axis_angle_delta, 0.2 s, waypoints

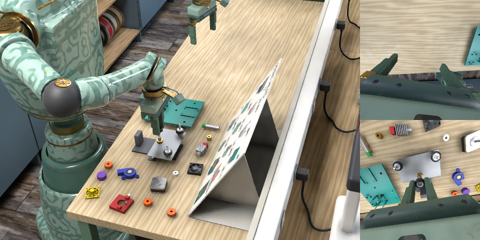R 440 -151 86, 0 0 -100, 0 -100 0, 24. L 432 317 151, 1 0 -100, -29 -96 0, 110. Base. Camera 973 -1252 1055, -31 73 -61, 94 34 -6

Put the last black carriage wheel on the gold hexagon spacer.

right position: 0.0 0.0 -0.2; rotation: -0.69 -0.69 0.21 0.4; gripper: 2.0
left position: 0.0 0.0 0.0
base: 0.0 0.1 0.0
